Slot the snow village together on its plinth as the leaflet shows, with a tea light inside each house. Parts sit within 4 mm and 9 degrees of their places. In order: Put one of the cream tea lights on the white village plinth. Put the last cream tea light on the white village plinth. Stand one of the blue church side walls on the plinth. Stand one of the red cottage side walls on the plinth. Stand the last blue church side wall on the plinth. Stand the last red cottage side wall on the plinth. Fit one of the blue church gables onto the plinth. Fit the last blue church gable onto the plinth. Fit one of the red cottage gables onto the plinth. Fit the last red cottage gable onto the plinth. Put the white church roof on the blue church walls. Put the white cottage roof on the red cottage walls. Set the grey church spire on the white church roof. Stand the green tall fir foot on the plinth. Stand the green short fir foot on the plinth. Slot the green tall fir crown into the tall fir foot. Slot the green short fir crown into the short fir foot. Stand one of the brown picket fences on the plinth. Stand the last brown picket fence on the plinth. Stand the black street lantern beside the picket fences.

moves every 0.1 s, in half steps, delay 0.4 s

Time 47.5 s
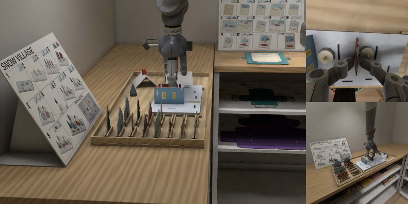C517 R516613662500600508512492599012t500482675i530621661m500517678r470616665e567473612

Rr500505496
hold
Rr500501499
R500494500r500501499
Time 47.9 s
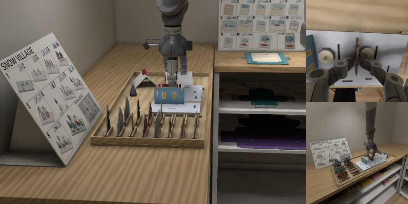C517 R516613662500600508512492599012t500482675i530624658m500517678r470622659e567473612

R500484500
R499470497500504500500r500502498
R498458492500514500500
R496452473498524499500
R492452451498530499500
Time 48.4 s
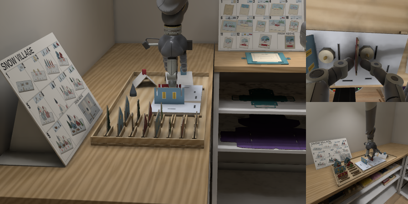C517 R516611662500600508512492599012t500482675i530624657m500517678r470623658e568472612

R490458437498534499500
R488466429498536499500
R487474423497534501500
R488480422499534502500
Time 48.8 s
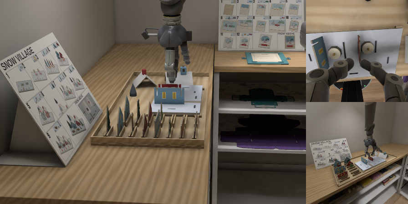C517 R515601656501600507528493596012t500482675i530624657m500517678r470623659e573468607

R488484422499536502500
R486486421498536499500
R485490422498534499500
R486492421497534501500
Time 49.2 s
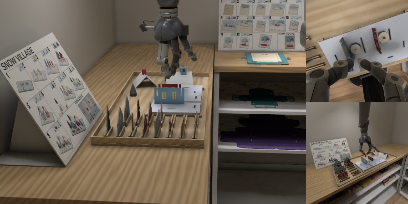C517 R512595640502600505553495585012t500482675i530624657m500517678r470623659e579466597

R489492420497536501500
R488494422499536502500
R486496421499534502500
R488496419497534501500
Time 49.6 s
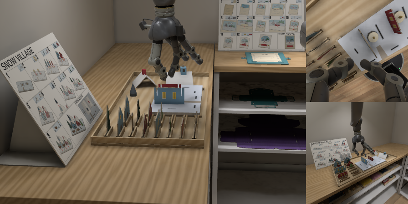C517 R509593622503600503574495567012t500482675i530624657m500517678r470623659e582467589

R486498421498536503500
R488502422499536502500
R488504419499534502500
R486506421499534502500
